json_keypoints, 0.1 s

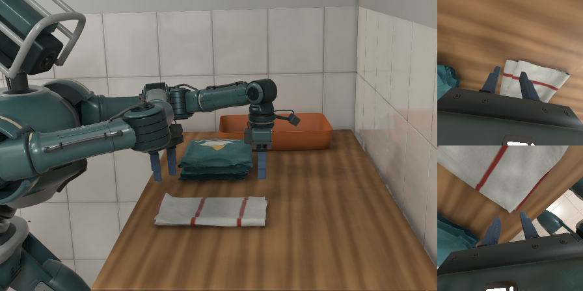R 323 154 78, 4 2 -100, -61 -79 -4, 42. L 574 168 77, -1 -2 -100, 0 -100 2, 42. Base. Camera 588 -1308 564, -8 96 -27, 100 7 -3
{"right": {"points": [317.7, 152.1, 197.7, 341.8, 178.6, 79.1, 304.3, 129.8, 76.6]}, "left": {"points": [575.1, 171.2, 197.4, 574.4, 137.2, 78.2, 574.2, 199.2, 76.7]}, "base": [0.0, 0.0, 0.000]}

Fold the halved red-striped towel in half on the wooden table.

{"right": {"points": [317.4, 147.3, 194.7, 348.3, 171.7, 76.6, 299.4, 126.7, 73.2]}, "left": {"points": [573.3, 168.6, 194.3, 572.8, 131.4, 75.5, 572.5, 197.4, 73.2]}, "base": [-0.1, 0.0, 0.000]}
